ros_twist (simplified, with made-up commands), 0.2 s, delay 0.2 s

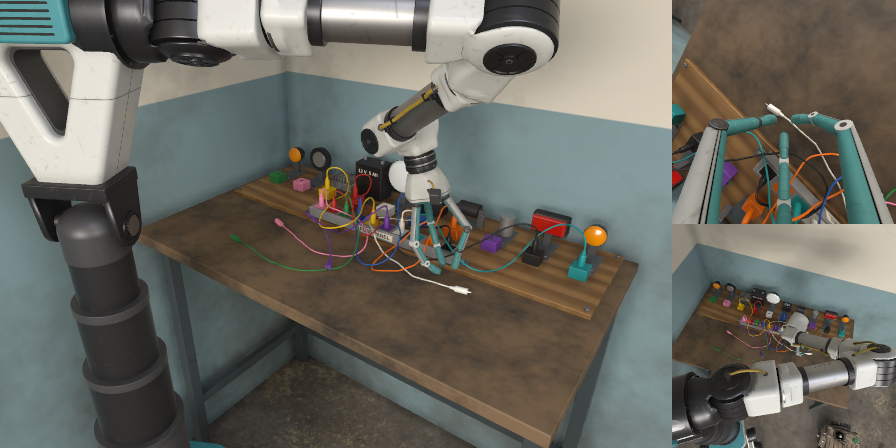R 257 -569 58, -10 -28 -96, 30 91 -29, 25, tips 0 -19 199, 16 10 200, -16 9 199. Base. Camera -655 -488 608, 88 13 -46, 14 -99 -1

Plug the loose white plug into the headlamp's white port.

twist: {linear: {x: -0.015, y: -0.045, z: -0.062}, angular: {x: -0.06, y: 0.02, z: -0.02}}
gripper: {position: 0.006}
thumb: {thumb_x: 0.000, thumb_y: 0.007, thumb_z: 0.001}
index: {index_x: 0.005, index_y: 0.005, index_z: 0.003}
middle: {middle_x: -0.006, middle_y: 0.003, middle_z: 0.003}
cmd_vel: {linear: {x: 0.000, y: 0.000}, angular: {z: 0.00}}
